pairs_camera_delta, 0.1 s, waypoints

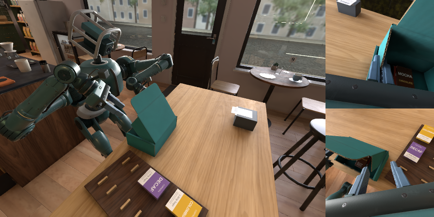R -163 4 575, 65 57 50, 14 56 -82, 48. L -11 -18 841, 80 59 -7, -42 47 -77, 2. Base. Camera 593, 3 -82 -57

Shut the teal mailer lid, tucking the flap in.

R: position x=+11 y=-24 z=-17 rotation rx=-0.2 ry=-4.9 rz=-1.6 grip=+9 | L: position x=+1 y=+1 z=+1 rotation rx=+0.5 ry=-0.8 rz=+0.5 grip=+2 | base forward=+0 left=+0 turn_left=+0.0
